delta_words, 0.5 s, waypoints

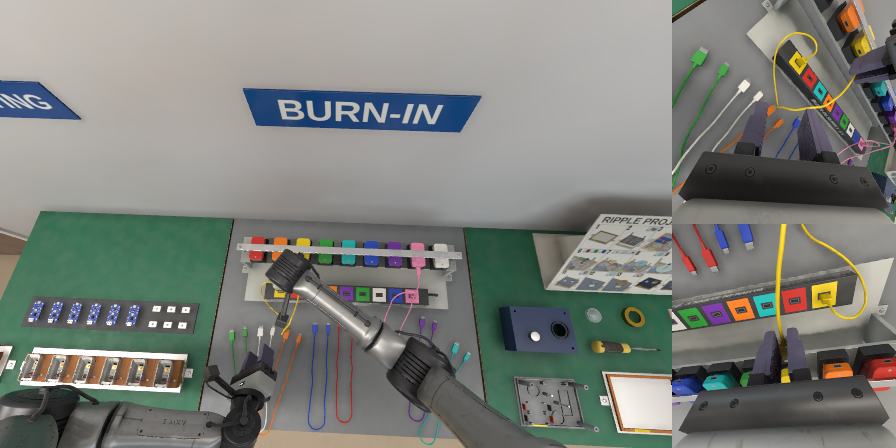R -100 786 131, 1 100 0, -100 1 4, 11. L -189 785 -44, -1 65 76, 81 -44 39, 38. Base. Head 0 69. Camera 941, 0 93 36, 100 0 0

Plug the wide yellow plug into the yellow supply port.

R down 12 away 25 tipaway 0 close 11 L left 8 down 1 near 8 tipnear 8 ccw 16 tipright 17 B500500500
